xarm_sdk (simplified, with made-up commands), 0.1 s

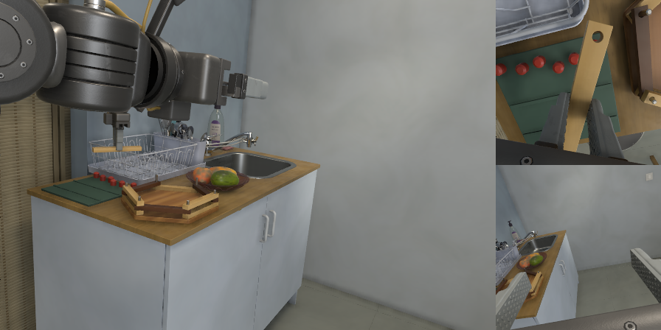R 589 -252 1288, 52 85 -9, 85 -52 0, 110. L 299 616 1011, 0 0 -100, 47 -88 0, 21. Base. Camera 568 -764 1311, 13 96 -24, 99 -11 9
right.set_servo_cartesian([588.6, -251.6, 1287.5, -177.7, -85.1, 56.1])
right.set_gripper_position(850)
left.set_servo_cartesian([298.9, 615.7, 1010.9, -180.0, 0.0, 27.9])
left.set_gripper_position(163)
base.move(0.0, 0.0, 0.0)

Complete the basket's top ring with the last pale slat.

right.set_servo_cartesian([588.6, -252.0, 1287.3, -177.4, -85.1, 55.9])
left.set_servo_cartesian([365.8, 610.4, 1010.7, -180.0, 0.0, 17.4])
left.set_gripper_position(0)
